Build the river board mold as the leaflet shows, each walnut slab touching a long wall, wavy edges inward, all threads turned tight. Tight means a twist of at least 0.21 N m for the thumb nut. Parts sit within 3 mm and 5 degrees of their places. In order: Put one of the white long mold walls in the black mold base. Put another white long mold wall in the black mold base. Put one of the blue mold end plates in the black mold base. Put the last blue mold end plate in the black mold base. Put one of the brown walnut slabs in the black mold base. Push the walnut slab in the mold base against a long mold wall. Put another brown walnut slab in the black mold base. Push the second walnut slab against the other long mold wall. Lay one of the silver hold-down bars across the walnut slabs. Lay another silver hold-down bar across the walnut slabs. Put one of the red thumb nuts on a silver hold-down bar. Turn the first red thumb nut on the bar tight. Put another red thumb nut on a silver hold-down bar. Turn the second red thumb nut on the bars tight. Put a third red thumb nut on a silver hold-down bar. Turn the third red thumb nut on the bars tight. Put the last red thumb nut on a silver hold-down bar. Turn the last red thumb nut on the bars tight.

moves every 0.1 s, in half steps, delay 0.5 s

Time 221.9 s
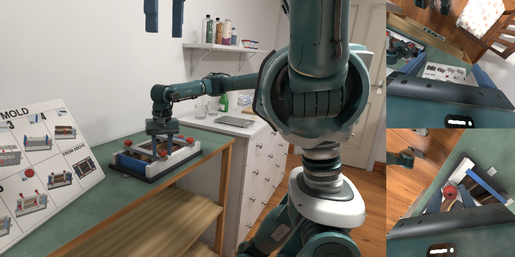C516 R478584460501600500407501463042e529526515 L487489382500600499468499405110e527455321

R500500500501396498481
R500500500498440499500
R500500500500492500500
R500500500500544500500
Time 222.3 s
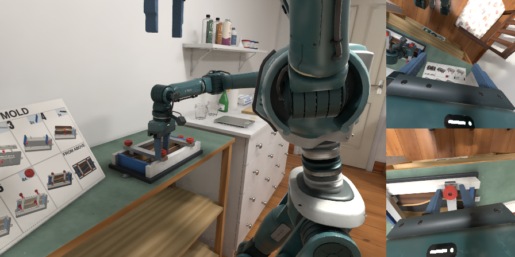C516 R478584460500600500476500403042e528524515 L487489382500600499468499405110e527455321

R500500500500584500500
R500500500500604500500
R500500500500610500490e502516499
R501500498500612500500
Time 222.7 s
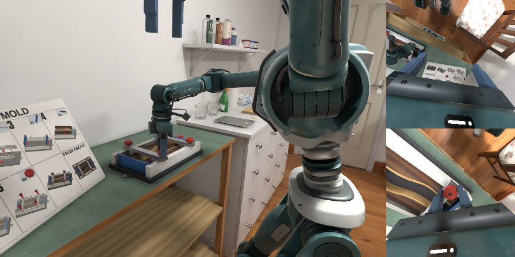C516 R478584460501600500533500406030e528523515 L487489382500600499468499405110e527455321

R501500498500610500500
R501498498500610500500
R501498498500610500500
R499498498500610500500
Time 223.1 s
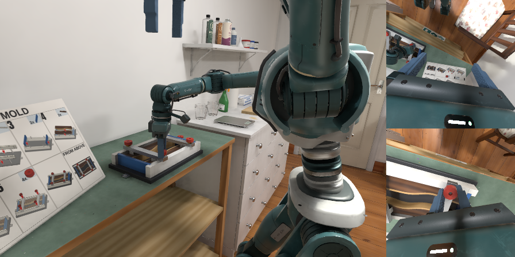C516 R478584460501600500470500405029e528525515 L487489382500600499468499405110e527454321

R499498498500612500500
R499498498500612500500
R499498498500610500500
R499498498500610500500
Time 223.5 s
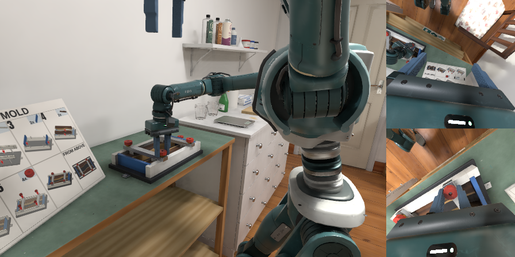C516 R479584460501600500414501450029e529527515 L487489382500600499468499405110e527454321

R497498497500612500500
R497498497500610500500
R497498497500610500500
R496498499502612501500
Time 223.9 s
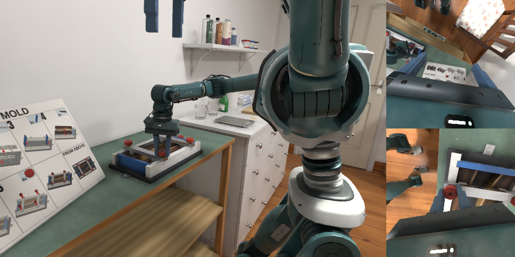C516 R479584460501600500409501541029e530530514 L487489382500600499468499405110e527454321

R496498499502612501500
R496498499502610501500
R496496499502610501500
R496496499502610501500
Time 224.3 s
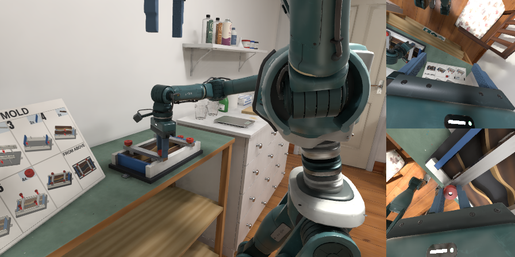C516 R479584460501600500460500592029e530532514 L487489382500600499468499405110e527454321

R496496499500612500500
R496496499500612500500e502524488
R496496499501610498500
R498496499501610498500
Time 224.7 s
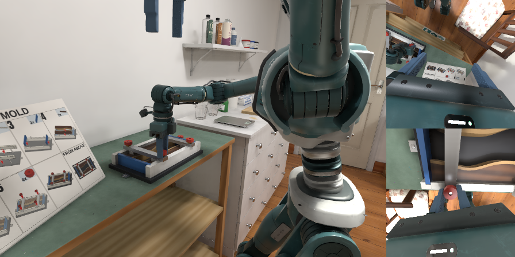C516 R479584460501600500551500586029e531536513 L487489382500600499468499405110e527454321

R498496499500604500500
R498496499500564500500
R498496499500522500500
hold
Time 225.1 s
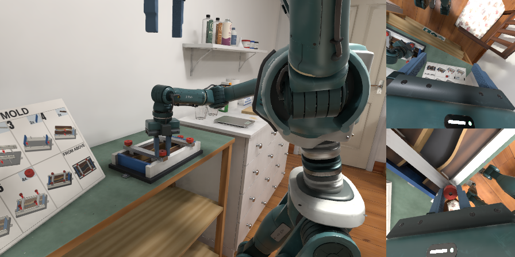C516 R479585460500600500598500518029e532541511 L487489382500600499468499405110e527455321

hold
R498496499500496500513
R498496499500486500500
R500498500500450500500
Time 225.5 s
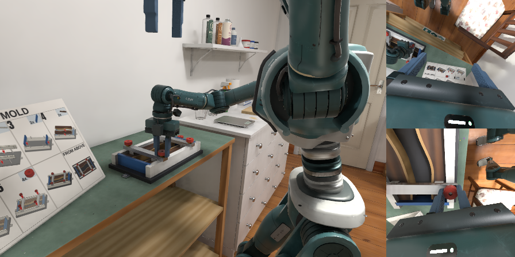C516 R479585460500600500592500461029e532544510 L487489382500600499468499405110e527455321

R502502501500414500500
R501502502500396500500
R500502500500390500500
R500500500500388500500
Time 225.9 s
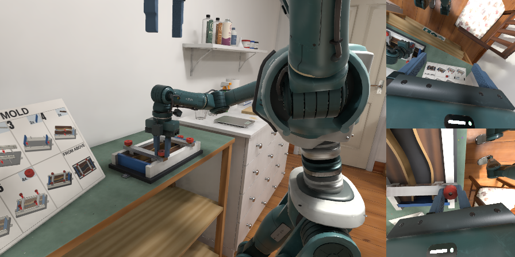C516 R478584460500600500592500461038e532543510 L487489382500600499468499405110e527455321

R500500500500388500500
R500500500500388500500
R500502500500388500500
R500500500500388500500
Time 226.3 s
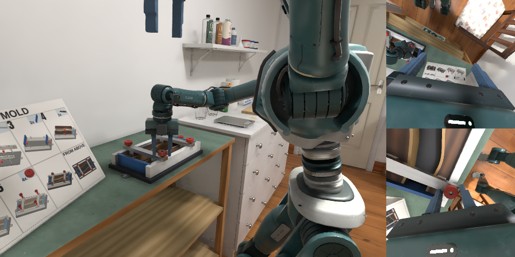C516 R479584460500600500599500515042e531540511 L487489382500600499468499405110e527455321

R499500502500388500500
R500500500500388500500
R500500500500388500500
R500498500500386500500
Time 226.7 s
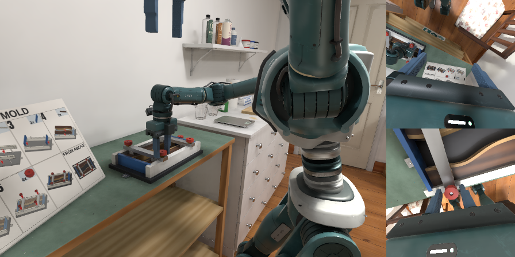C516 R479584460501600500554500584042e530536513 L487489382500600499468499405110e527455321

R500500500500386500500
R502500501500388500500
R500500500498388499500
R500500500498388499500
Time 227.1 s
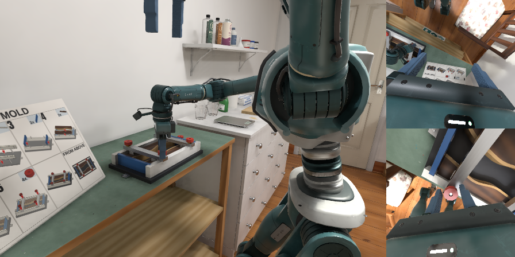C516 R478584460501600500462500592042e529531514 L487489382500600499468499405110e527455321

R500500500500388500500
R500500500500388500500
R500500500500388500500
R500500500500388500500
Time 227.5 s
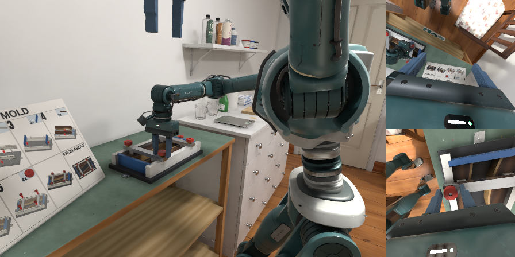C516 R479584460500600500405500531042e529528514 L487489382500600499468499405110e527455321

R500500500500396500477
R500500500500438500500
R500500500500490500500
R500500500500544500500
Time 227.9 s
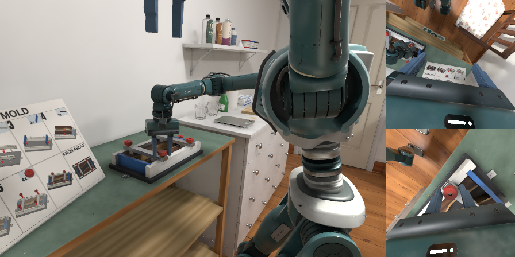C516 R479584460500600500409500458042e529526515 L487489382500600499468499405110e527455321

R500500500500586500500
R501500498500604500500
R499500498500608500500
R499500498500610500500
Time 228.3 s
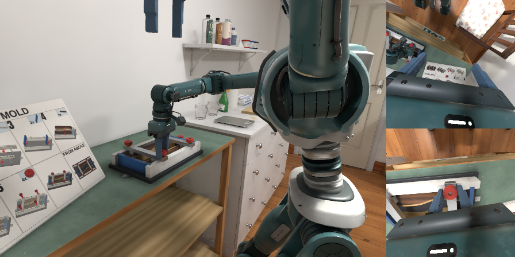C516 R479584460500600500457500410030e528524515 L487489382500600499468499405110e527455321

R499500498500612500500e503518497
R499500498500610500500
R499500498500610500500
R499500498500610500500
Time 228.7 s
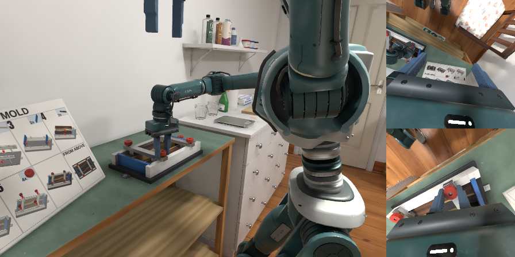C516 R479584460500600500412501453029e529526515 L487489382500600499468499405110e527455321

R499498498500610500500
R499498498500610500500
R496498499499610502500
R496498499501610502500
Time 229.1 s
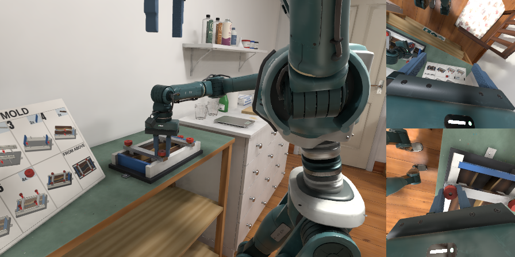C516 R479584460501600500403501524029e529529514 L487489382500600499468499405110e527454321

R498498499502612501500
R498498499500612500500
R498498499500602500500
R498498499500564500500
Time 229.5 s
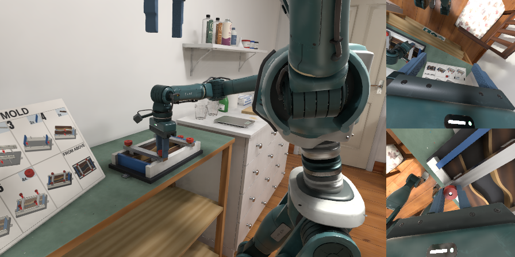C516 R479585460501600500453500588029e530532514 L487489382500600499468499405110e527455321

hold
R498498499500504500500
hold
hold
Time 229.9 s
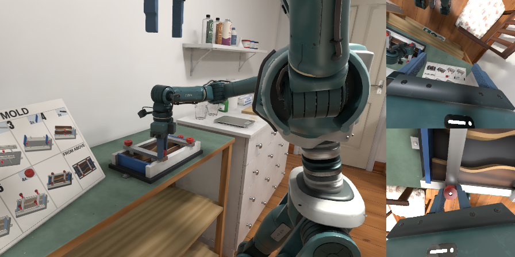C516 R479585460501600500535500594029e530535513 L487489382500600499468499405110e527455321

R498498499500514500500
R498498499500530500500
R498498499500536500500
R498498499500538500500
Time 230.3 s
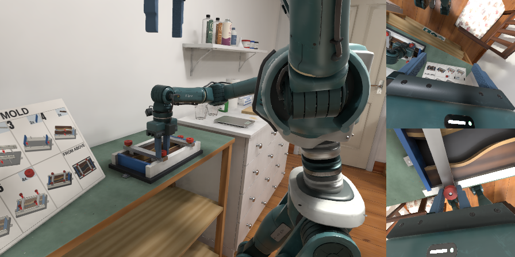C516 R479585460501600500560500580029e531536513 L487489382500600499468499405110e527455321

R498498499500538500500
R498498499500534500500
R498498499500522500500
hold
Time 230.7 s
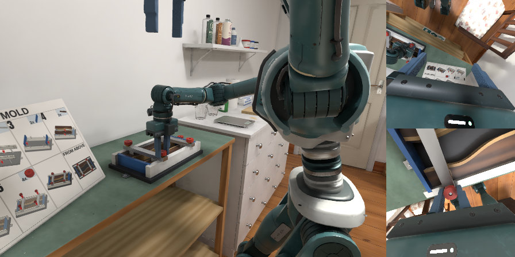C516 R479585460501600500569500573029e531537513 L487489382500600499468499405110e527455321

hold
R498498499500506500500
R498498499500512500500
hold
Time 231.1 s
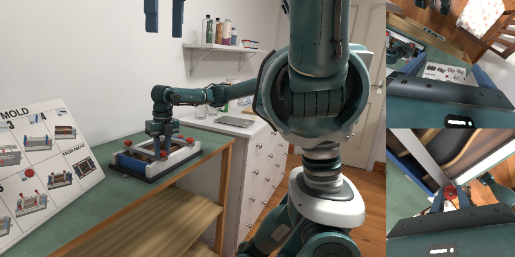C516 R479585460501600500586500552029e531538512 L487489382500600499468499405110e527455321

hold
hold
R498498499500508500500
R498498499500512500500
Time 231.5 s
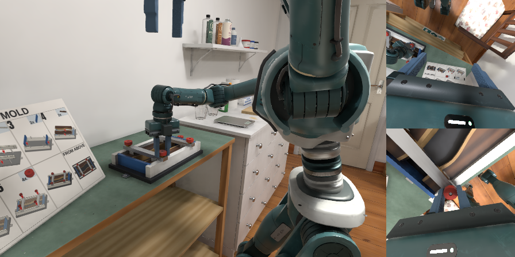C516 R479585460501600500588500548029e531538512 L487489382500600499468499405110e527455321

hold
R498498499500504500500
hold
hold
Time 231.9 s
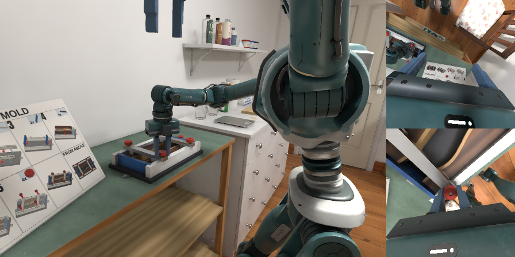C516 R479585460501600500590500545029e531538512 L487489382500600499468499405110e527455321

R498498499500502500514
hold
hold
hold
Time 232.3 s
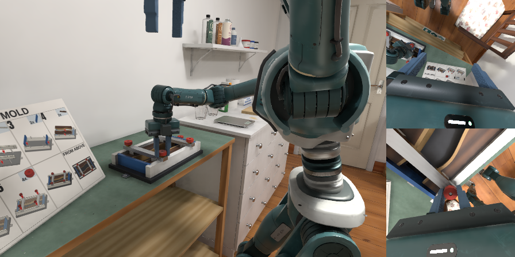C516 R479585460501600500592499540029e531539512 L487489382500600499468499405110e527455321

hold
hold
hold
hold
hold
